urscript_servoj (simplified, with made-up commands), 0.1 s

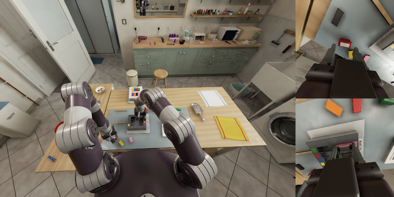R joints -30 55 20 73 0 32 29, 467 45 76, 0 0 -100, 1 -100 0, 44. L joints 18 34 32 122 -2 -8 12, 298 264 77, 0 -1 -100, 46 -89 1, 56. Torso joints 786. Base. Camera 20 -1 858, 65 -2 -76, -3 -100 0
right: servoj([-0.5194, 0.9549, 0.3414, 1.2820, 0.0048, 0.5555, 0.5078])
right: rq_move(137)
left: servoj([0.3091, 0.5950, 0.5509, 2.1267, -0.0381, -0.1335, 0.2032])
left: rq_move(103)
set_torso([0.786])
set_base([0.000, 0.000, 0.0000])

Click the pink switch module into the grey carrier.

right: servoj([-0.5195, 0.9562, 0.3404, 1.2804, 0.0041, 0.5582, 0.5083])
right: rq_move(104)
